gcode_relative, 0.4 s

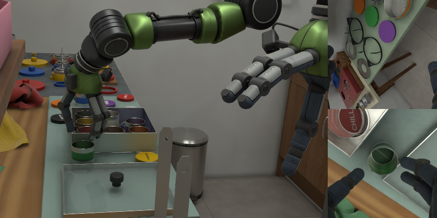R 543 -176 93, 0 0 -100, -72 70 0, 50, tips 0 -34 145, 12 33 147, -12 33 146. L 369 360 286, 62 31 -72, -65 -31 -69, 126, tips 0 75 145, 12 -74 147, -12 -74 147. Base. Camera 600 806 457, -23 -93 -30, -97 22 7

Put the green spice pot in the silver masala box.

T1 G91 G1 X-1.3 Y-1.3 Z-33.0 A0.1 B-0.4 C0.0 S56.7
T1 M100 (thumb) 0.0 -3.2 0.0
T1 M100 (index) 0.0 3.9 0.1
T1 M100 (middle) 0.0 2.9 0.1
